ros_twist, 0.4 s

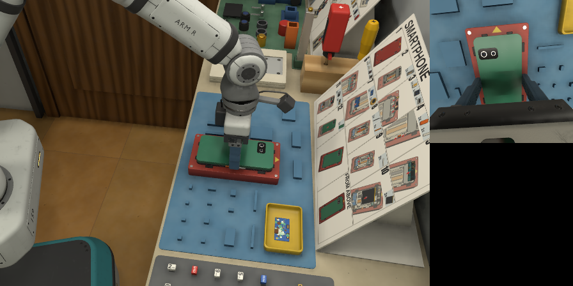R 604 -12 42, 0 0 -100, -33 -95 0, 75. Base. Camera 428 -581 681, 15 67 -72, 98 -20 2

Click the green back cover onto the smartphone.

twist: {linear: {x: 0.000, y: 0.000, z: 0.000}, angular: {x: 0.00, y: -0.01, z: 0.00}}
gripper: {position: 0.090}
cmd_vel: {linear: {x: 0.000, y: 0.000}, angular: {z: 0.000}}
